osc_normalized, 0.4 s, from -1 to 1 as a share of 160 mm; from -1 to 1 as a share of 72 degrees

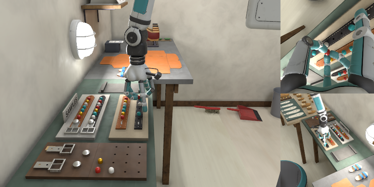R 528 26 37, -3 0 -100, 93 38 -3, 10, tips 0 -12 132, 94 -30 144, 8 10 132, -8 11 132, -100 -33 140. Base. Camera 134 798 437, 41 -82 -40, -90 -44 -1

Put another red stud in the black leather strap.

[0.042, -0.147, -0.110, -0.007, 0.020, 0.029, 1.00, 0.000, 0.000, 0.000, 0.000, 0.000, 0.000, 0.000, 0.000, 0.000, 0.000, 0.000, 0.000, 0.000, 0.000, 0.000, 0.000, 0.000, 0.000]
